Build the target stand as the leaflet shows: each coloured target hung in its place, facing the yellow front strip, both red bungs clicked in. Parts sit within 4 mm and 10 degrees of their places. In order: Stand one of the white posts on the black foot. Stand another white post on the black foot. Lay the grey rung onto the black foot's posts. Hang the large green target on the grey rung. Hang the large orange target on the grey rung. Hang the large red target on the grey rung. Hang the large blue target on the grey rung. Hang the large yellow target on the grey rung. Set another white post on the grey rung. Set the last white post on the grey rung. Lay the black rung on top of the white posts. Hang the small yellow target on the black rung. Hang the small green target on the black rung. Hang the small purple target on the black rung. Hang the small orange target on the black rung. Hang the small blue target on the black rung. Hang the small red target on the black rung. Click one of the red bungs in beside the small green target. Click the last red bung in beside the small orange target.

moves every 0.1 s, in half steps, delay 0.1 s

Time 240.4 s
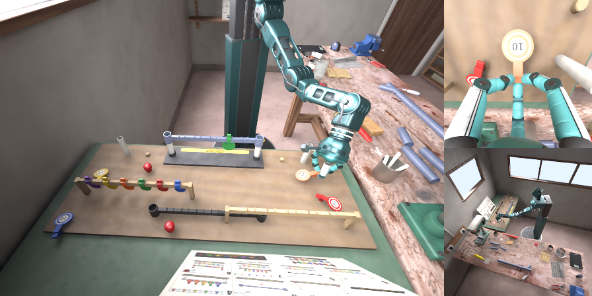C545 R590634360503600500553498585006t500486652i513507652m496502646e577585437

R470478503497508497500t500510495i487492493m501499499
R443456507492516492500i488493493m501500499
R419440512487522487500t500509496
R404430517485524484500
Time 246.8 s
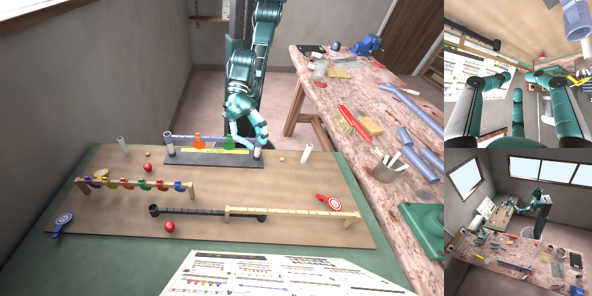C545 R533601361548567444588465533030t500477652i520512653m480511652e535601446

R602566458504474501500
R600570459504476501500
R597572463502478500500
R587566469500480500500
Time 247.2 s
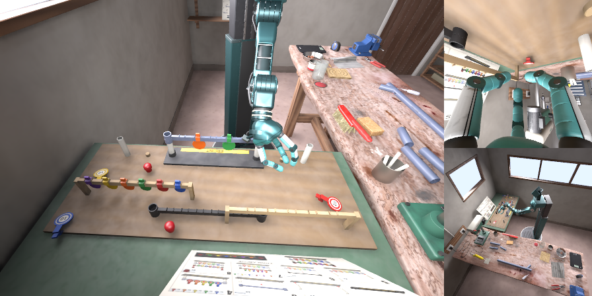C545 R555616352557570457580465549030t500477652i520512653m480511652e544600443

R571556475500484500500
R554542482498490500500
R538528486498494500500
R522518493498496500500
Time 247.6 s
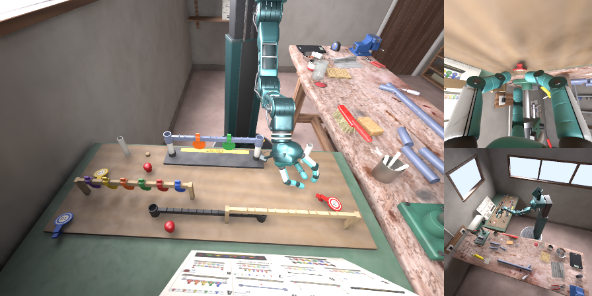C545 R572628347563570466572464559030t500477652i520512653m480511652e551598441

R513510497
R507508497500500498500
R504504499
R502500498500500500500
